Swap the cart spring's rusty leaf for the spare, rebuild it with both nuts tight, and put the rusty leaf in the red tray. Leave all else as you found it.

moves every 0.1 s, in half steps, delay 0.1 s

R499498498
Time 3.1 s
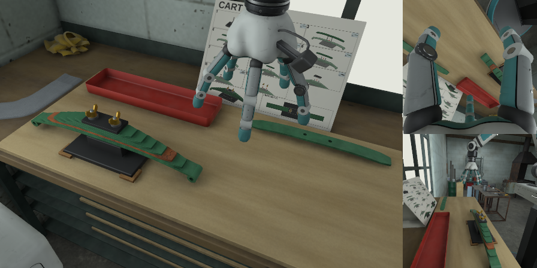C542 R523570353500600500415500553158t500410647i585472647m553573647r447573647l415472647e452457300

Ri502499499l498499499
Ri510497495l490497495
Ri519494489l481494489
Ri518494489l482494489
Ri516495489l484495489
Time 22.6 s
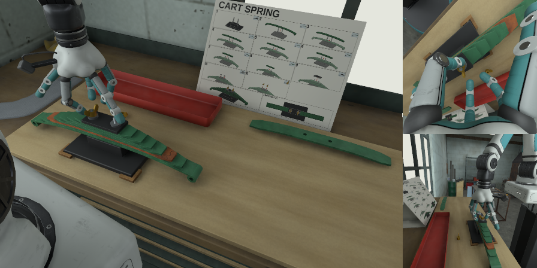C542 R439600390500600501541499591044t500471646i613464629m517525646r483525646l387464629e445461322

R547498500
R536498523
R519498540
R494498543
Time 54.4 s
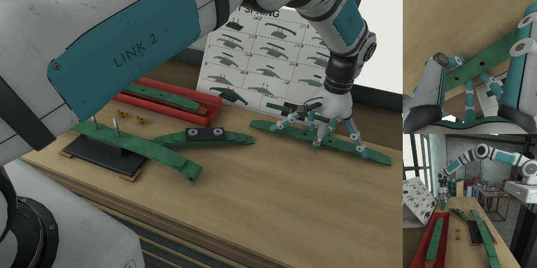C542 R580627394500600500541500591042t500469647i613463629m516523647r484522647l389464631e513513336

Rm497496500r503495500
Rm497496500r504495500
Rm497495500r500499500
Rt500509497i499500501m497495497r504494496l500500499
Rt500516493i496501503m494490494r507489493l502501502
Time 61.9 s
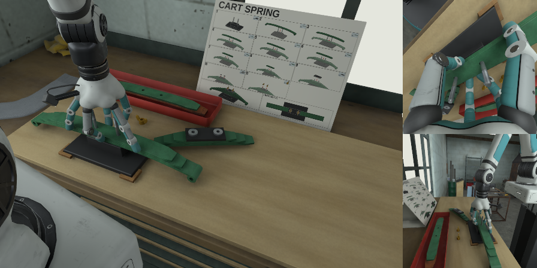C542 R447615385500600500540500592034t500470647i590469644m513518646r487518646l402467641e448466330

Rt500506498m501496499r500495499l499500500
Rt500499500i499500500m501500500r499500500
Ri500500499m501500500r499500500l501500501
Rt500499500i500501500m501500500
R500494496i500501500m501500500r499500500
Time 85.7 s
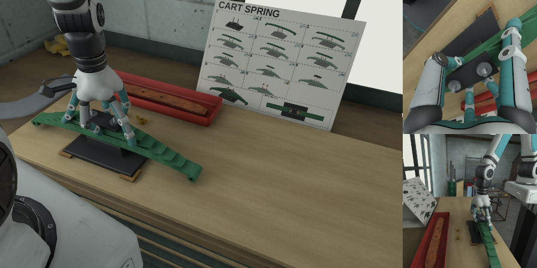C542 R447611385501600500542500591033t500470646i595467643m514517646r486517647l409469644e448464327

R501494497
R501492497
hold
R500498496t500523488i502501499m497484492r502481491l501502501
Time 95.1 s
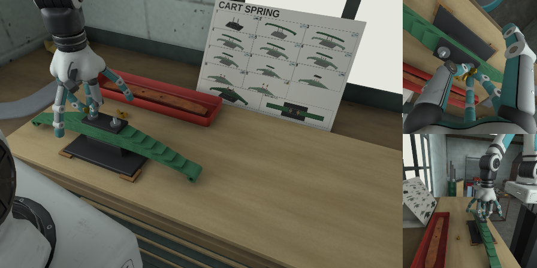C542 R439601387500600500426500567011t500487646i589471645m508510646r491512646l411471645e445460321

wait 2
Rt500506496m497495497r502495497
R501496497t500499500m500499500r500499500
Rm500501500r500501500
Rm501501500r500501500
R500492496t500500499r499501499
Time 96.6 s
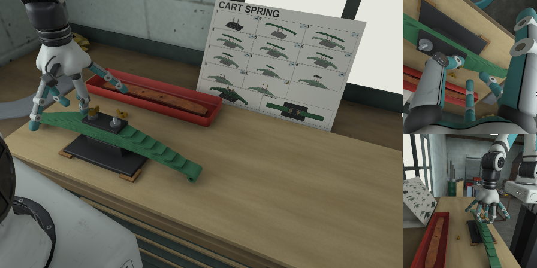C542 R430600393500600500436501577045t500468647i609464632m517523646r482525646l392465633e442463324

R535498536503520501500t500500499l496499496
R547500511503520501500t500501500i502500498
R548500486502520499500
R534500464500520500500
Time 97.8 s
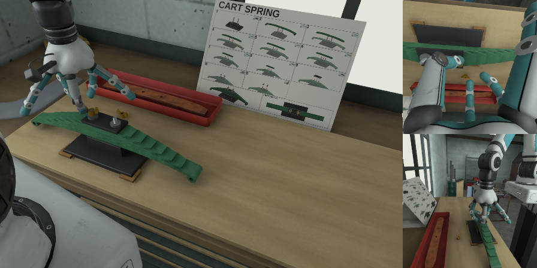C542 R433600396500600500476500597046t500468647i613464629m518524646r482525646l388464629e443464326

R543498525501522502500
R549498501503520501500t500503499
R546500479502520499500
R530498461500520500500
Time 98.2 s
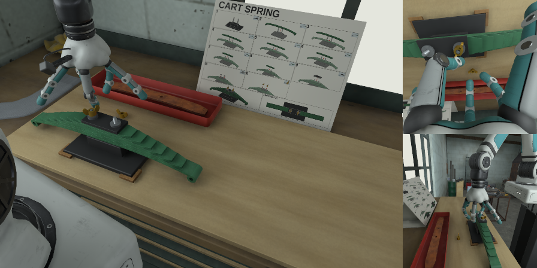C542 R442600398500600500491500600043t500472646i613464629m518524646r482525646l388464629e446464327

R509498454500520500500
R487500458500520500500t500498501
R469500473500520500500
R462500495500520500500t500497501
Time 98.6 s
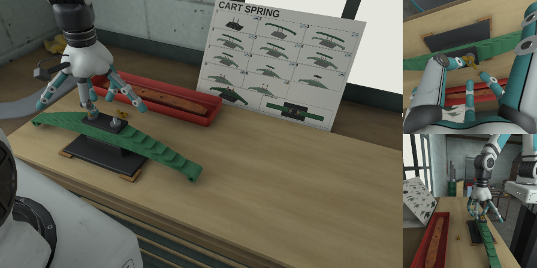C542 R440600390500600500507500600044t500471646i613464629m518524646r482525646l388464629e446461322

R466498517500520500500
R485498533500520500500
R504498541500520500500
R528498535500520500500
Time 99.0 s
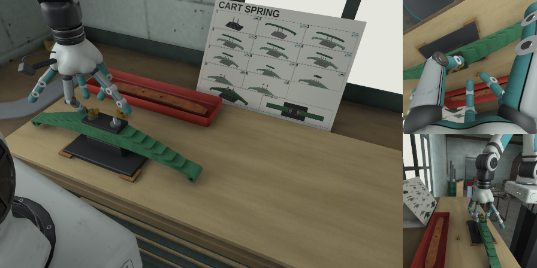C542 R436600396500600500521500598046t500468647i613464629m518524646r482525646l388464629e444464326

R544498520500520500500t500502499
R550498496503520501500
R545498473502520499500t500503499
R526498456500520500500
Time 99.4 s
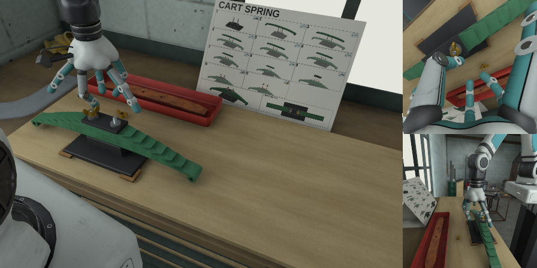C542 R445600397500600500536500593044t500470646i613464629m518524646r482525646l388464629e448463326

R505500449500520500500
R482500458500520500500
R467498474500520500500
R461498497500520500500t500498501
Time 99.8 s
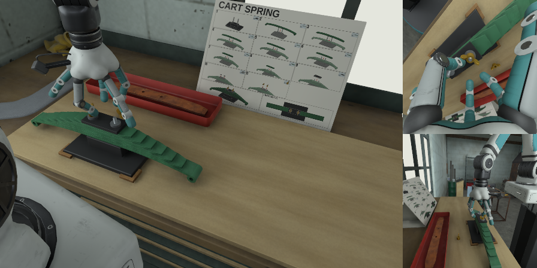C542 R443600389500600500550500587043t500472646i613464629m518524646r482525646l388464629e447461322

R466500519500520500500t500498501
R486500533500520500500t500498500
R508498540500520500500t500499500
R531498531500520500500
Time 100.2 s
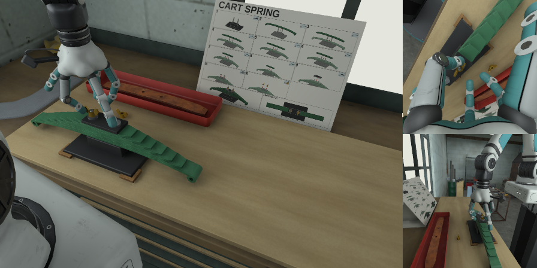C542 R439601395500600500562500578046t500468647i613464629m518524646r482525646l388464629e445463326

R545498513500520500500
R547498489503520501500
R540498470503520501500t500502499
R521498454500520500500
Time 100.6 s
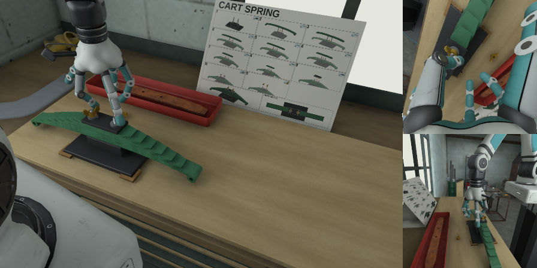C542 R448601395499600501573500568045t500469647i613464629m518524646r482525646l388464629e449463325

R500500449499518498500
R477500460499512498500
R461502474500504500500t500499501
R464502496
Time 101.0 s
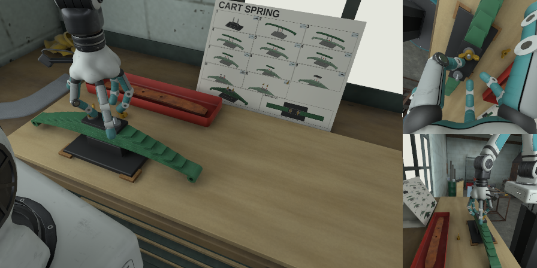C542 R445601387500600500579500561043t500472646i613464629m518524646r482525646l388464629e447460321

R474502510
R485500516t500497501
R491498516
R494498513
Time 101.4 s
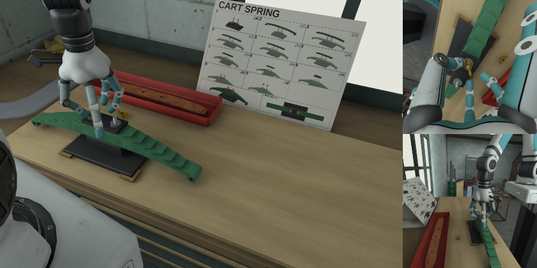C542 R441601389500600500579500562044t500471646i613464629m518524646r482525646l388464629e446461323

Rt500497501
hold
Rt500497501
R500498504
R502496495t500498501
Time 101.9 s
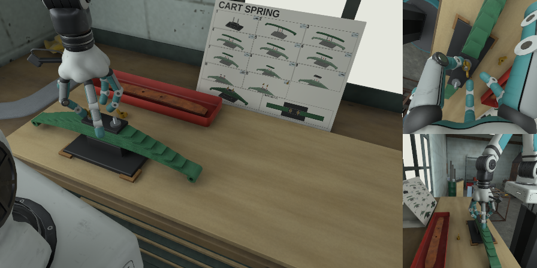C542 R441601389500600500578500562045t500469647i613464629m518524646r482525646l388464629e446462323

R505492485t500499501
R505482485
R506472493t500501500
R506462511500496500500t500502499
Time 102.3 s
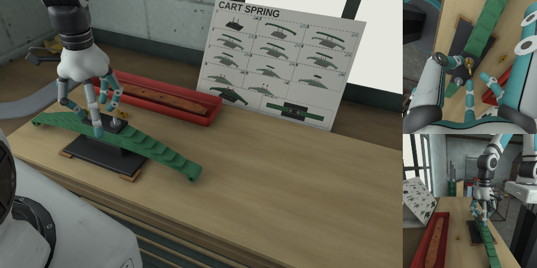C542 R442598388500600500579500561046t500468648i613464629m518524646r482525646l388464629e446460319

R506460528500490500500
R509478552500482500500
R514504572500476500500
R516536584500474500500
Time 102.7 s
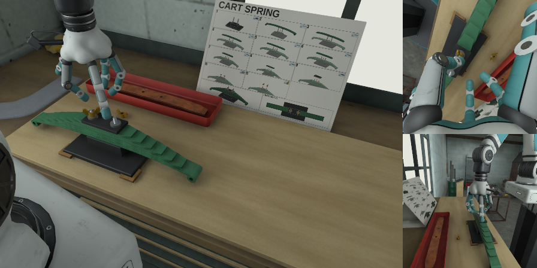C542 R443594398500600500571500571045t500470647i613464629m518524646r482525646l388464629e447462324

R515562582500472500500
R513578574502474499500
R512580562502480499500
R508570540502486499500
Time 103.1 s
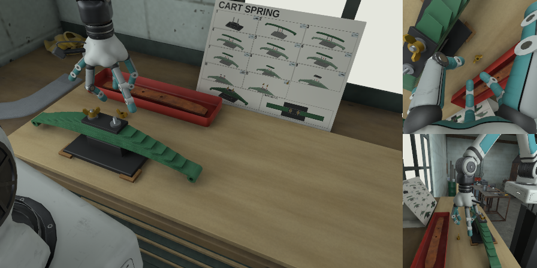C542 R446609415500600499557501582045t500470647i613464629m518524646r482525646l388464629e448475342

R505558519502492499500
R502546506
R500534500
R501518497
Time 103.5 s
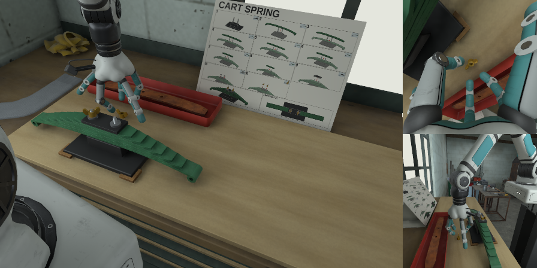C542 R447620418500600500554500584045t500470647i613464629m518524646r482525646l388464629e448482348

R501504497
hold
hold
R497514499501492502500t500504500m498497500r502498500l499500500
R498530501501488502500t500505500m497496500r503497500
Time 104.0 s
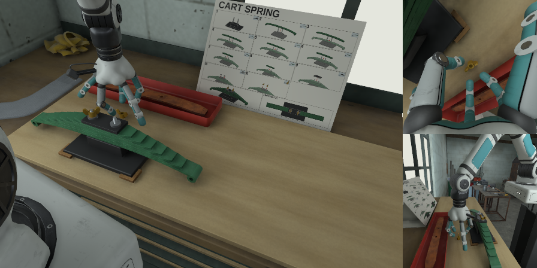C542 R447621418500600500554500584045t500470647i613464629m518524646r482525646l388464629e448483349

R500532500500492500500t500505500r503497500
R500524500t500505500m497496500r502496500l501500501
R499512498t500505500m497496500r502496500
Rt500505500m497496500r502496500
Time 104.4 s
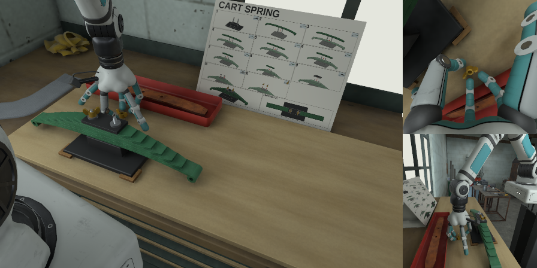C542 R446628418500600500549500587034t500476647i613464629m515520647r485521646l387464629e448487352

Rt500505500m497496500r503496500
Rt500505500m497496500r503496500
Rt500505500m497496500r503496500
Rt500505500m497496500r503496500
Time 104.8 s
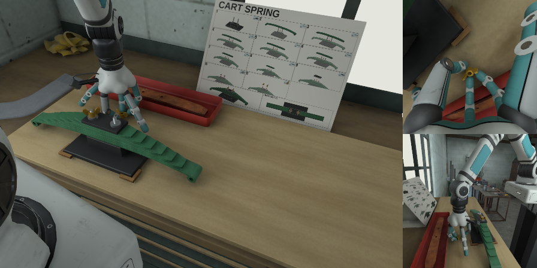C542 R446628418500600500549500587022t500482647i613464629m511516647r488517647l387463629e448487352

Rt500505500m497496500r503496500
Rt500505500m497495500r503496500
Rt500501500m496495500r503496500
R500496496t500504498i499500501m498497498r502497498
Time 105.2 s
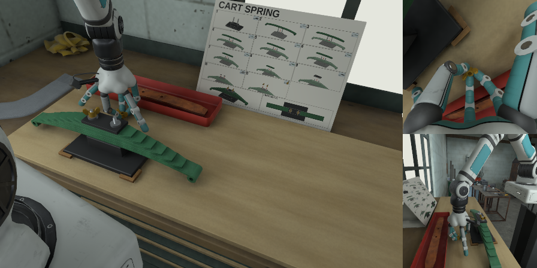C542 R446628418500600500549500587015t500486648i613464629m509513648r490513647l387463629e448487352

R500480496t500509494i497501503m495494495r505494495l503501502
R501458497t500515491i494502505m493491492r507491493l506502505
R502440499t500510494i494502505m495494495r505494495l506502505
R502432493500498500500i494502505m496494496r504493496l506502505
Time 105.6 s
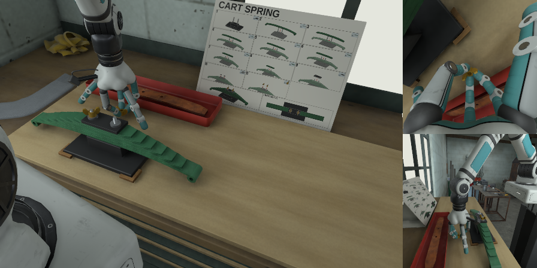C542 R446622418500600500549500587012t500488646i609465632m508511646r491513647l391465633e448482349

R504424482500496500500i494502505l506502505
R506416466500494500500i494502504l506502505
R510406441500488500500i494502504r505492495l506502504
R515402420500484500500i493502504l506502504
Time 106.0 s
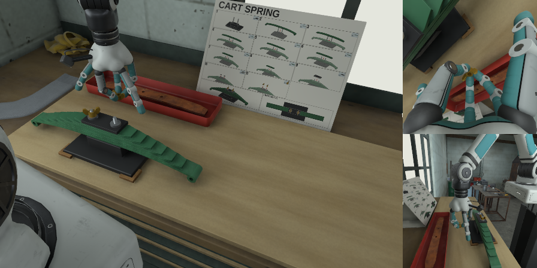C542 R447606413500600501546499589012t500488646i602467638m508512646r491513647l398467638e448470336

R520420399500480500500t500510494i493502504m495493495r505491494l505501503
R522444385498478501500t500512493i493502504m494492494r506490494l506502503
R520472388498478501500i494502503m494491494
R517494402498480501500i495502503m494492495l504501502
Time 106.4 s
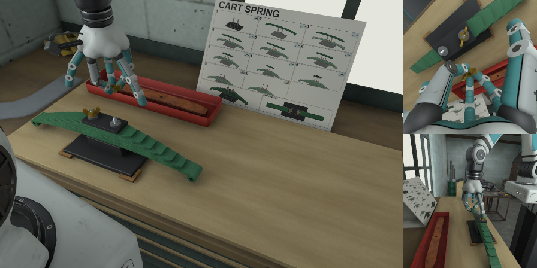C542 R451591392500600501532499595012t500488646i594469642m508511646r491513646l405469642e450458315

R512520434497486499500t500510494i496501502m496493496r505492495l505501502
R506534466t500509495m496494497r504492496
R502532489m496495497r504493496
R501518497l501501501
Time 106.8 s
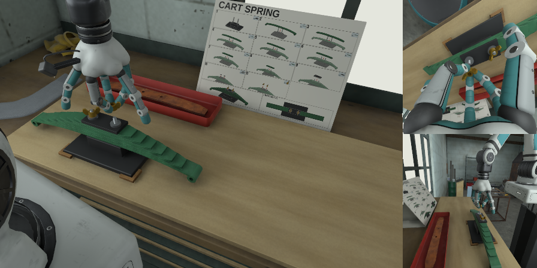C542 R453595380500600500524500597012t500488646i590471645m508511646r490513646l410470645e450457313

R501506497
hold
hold
R499502498
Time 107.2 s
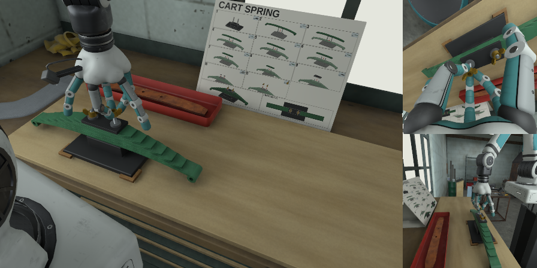C542 R453597380500600500525500597012t500488646i590471645m508512646r490513646l411471645e451457314

R499504496
R499506496
R499506496
R501504497
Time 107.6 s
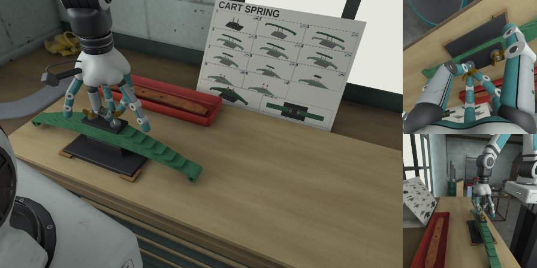C542 R453599380500600500525500597012t500488646i590471645m508512646r490513646l411471645e450458315

R504502499
R502500499
R497500499
R499500496
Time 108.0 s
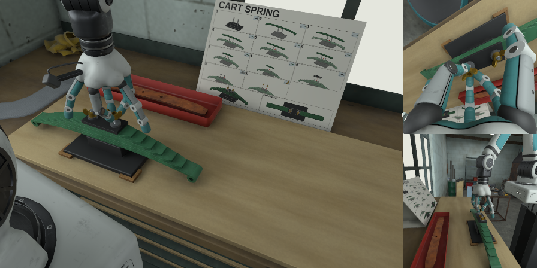C542 R453599380500600500525500597012t500488646i590471645m508512646r490513646l411471645e450458315

R500502496
R502508495
R501512497
R501508497
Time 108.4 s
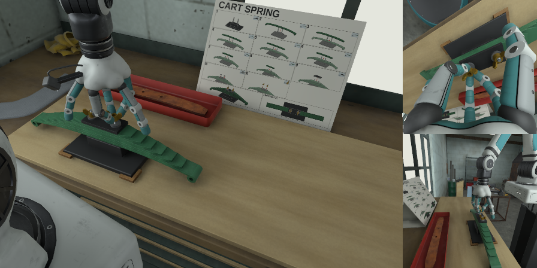C542 R453601380500600500525500597012t500488646i590471645m508512646r490513646l411471645e450458317

Rt500508495r504491495
Rm496494496
hold
Rt500507496m497495497r503493496
Rt500502499m499498499r501498499
Rt500499500m500501500r500501500
R501496497m500501500
Rt500499500m500501500r499501500
R500492500m500501500
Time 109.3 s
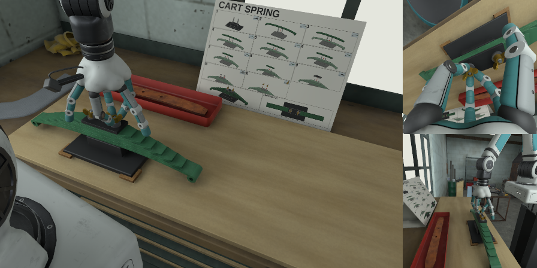C542 R453601380500600500525500597016t500486646i590471645m509513647r490515647l411471645e451459317

R497488503t500497500m502502500r498502500
R489488510t500492500i508498496m504505500r496505500l492497496
R484494519t500489500i513496493m506507500r494508500l487496492
R489498534500508500500t500488500i513496492m507509500r493509500l484495489
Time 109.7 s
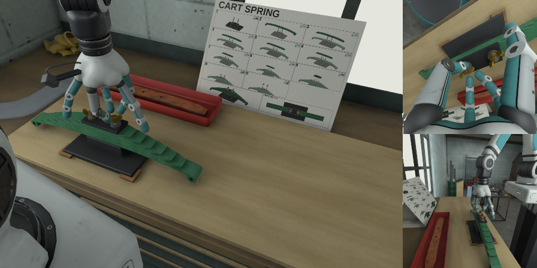C542 R451600383500600500525500597028t500479646i596469642m512517647r487519646l405469642e450459317

R504498545500516500500t500491500i513496491l485495489
R526500542501520502500i511496491r498503500l489496491
R545500528501520502500
R551498505502520499500i505498495l496499497
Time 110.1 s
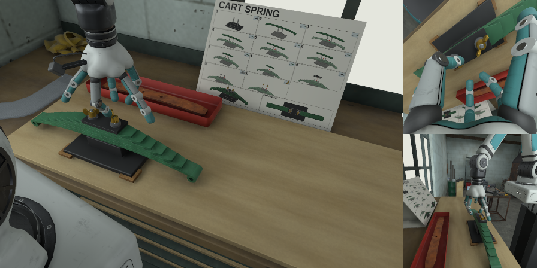C542 R455600392499600500537500593045t500468647i610464632m517524647r482525647l390464631e452462323

R548498480502520499500
R532498458500520500500i502500499
R510500452500520500500
R484500457499518498500
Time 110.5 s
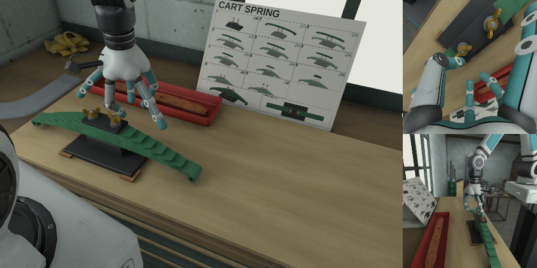C542 R462600386499600500551500586043t500471646i613463629m517524647r482525647l387464629e454460319

R467500469499520498500
R461498493500520500500
R465498515500520500500
R482498532500520500500
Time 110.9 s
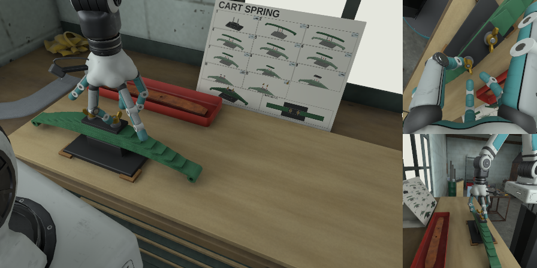C542 R455600384500600500563500578044t500470646i613464629m517524647r482525647l387464630e451459318

R504500539501520502500t500499501
R526500531501520502500
R544498516500520500500
R548498493502520499500t500502499
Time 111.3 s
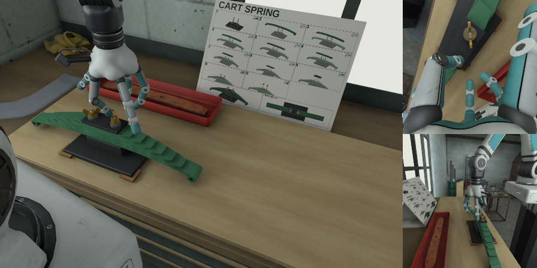C542 R459600390500600500574500567046t500467648i613464629m517524647r482525647l387464630e453461322

R543498471502520499500t500503499
R524498455500522500500t500503499
R504498447500520500500t500502499
R480500456500520500500
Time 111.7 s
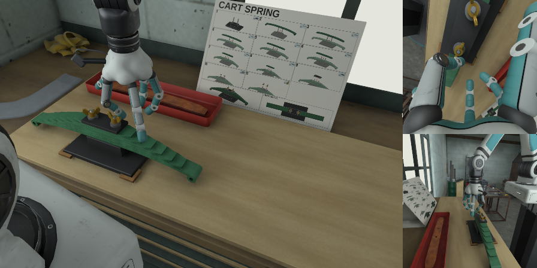C542 R464600383499600500584500555043t500472646i613464629m517524647r482525647l387464630e455459318

R464500471500520500500
R459500494500520500500t500498501
R466498517500520500500t500497501
R484498532500520500500
